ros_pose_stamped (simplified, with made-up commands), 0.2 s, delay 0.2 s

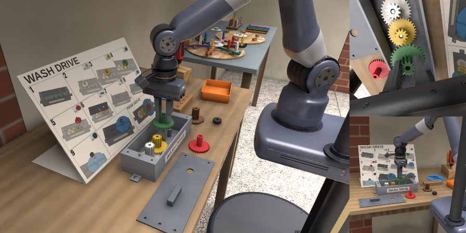R 432 270 105, 0 0 -100, 100 0 0, 22. Base. Camera 154 855 493, 33 -79 -51, -91 -41 4
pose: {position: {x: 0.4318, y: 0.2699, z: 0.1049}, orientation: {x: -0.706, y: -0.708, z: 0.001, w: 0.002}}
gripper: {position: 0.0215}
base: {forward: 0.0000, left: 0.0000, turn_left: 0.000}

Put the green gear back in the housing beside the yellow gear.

pose: {position: {x: 0.4309, y: 0.2694, z: 0.0998}, orientation: {x: -0.706, y: -0.709, z: 0.000, w: 0.002}}
gripper: {position: 0.0003}
